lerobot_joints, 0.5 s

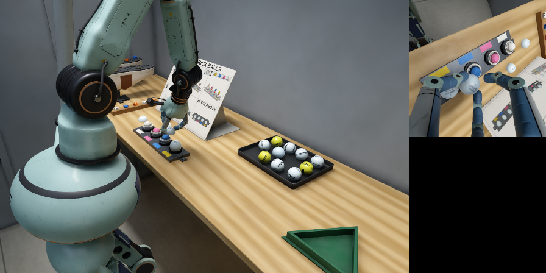R joints -19 22 141 70 30 -98, 233 220 94, -17 47 -87, 66 70 25, 36, tips 0 -28 146, 18 11 144, -25 14 147. Torso joints 286. Base. Camera -10 -802 585, 32 83 -46, 94 -35 0
{"j1.pos": -18.9, "j2.pos": 21.6, "j3.pos": 140.7, "j4.pos": 69.6, "j5.pos": 29.7, "j6.pos": -98.2, "grip.pos": 25, "thumb_x.pos": 0.0, "thumb_y.pos": -27.9, "thumb_z.pos": 145.8, "index_x.pos": 18.1, "index_y.pos": 10.6, "index_z.pos": 144.0, "middle_x.pos": -25.1, "middle_y.pos": 14.2, "middle_z.pos": 146.5, "t1.pos": 285.9, "forward.pos": 0.0, "left.pos": 0.0, "turn_left.pos": 0.0}

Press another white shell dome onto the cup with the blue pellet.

{"j1.pos": -24.3, "j2.pos": 27.5, "j3.pos": 139.9, "j4.pos": 83.3, "j5.pos": 27.2, "j6.pos": -107.8, "grip.pos": 15, "thumb_x.pos": 0.0, "thumb_y.pos": -23.3, "thumb_z.pos": 144.4, "index_x.pos": 18.0, "index_y.pos": 10.6, "index_z.pos": 144.0, "middle_x.pos": -19.1, "middle_y.pos": 8.2, "middle_z.pos": 144.5, "t1.pos": 285.9, "forward.pos": -0.1, "left.pos": 0.0, "turn_left.pos": 0.0}
